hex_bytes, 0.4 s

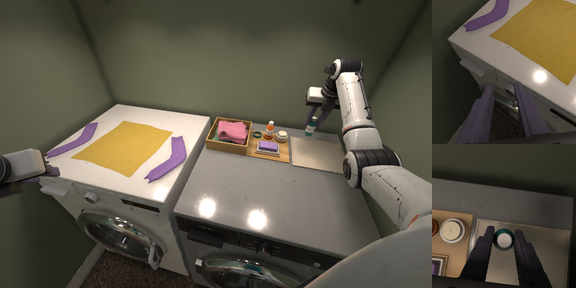R 397 409 623, 10 93 34, 96 0 -27, 31. L -438 356 301, -31 74 59, 89 0 46, 32. Head -27 40. Camera 522, 0 64 77, 100 0 0

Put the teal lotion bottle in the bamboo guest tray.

88835C6AA859807722D5B800801800800800800C0C800800
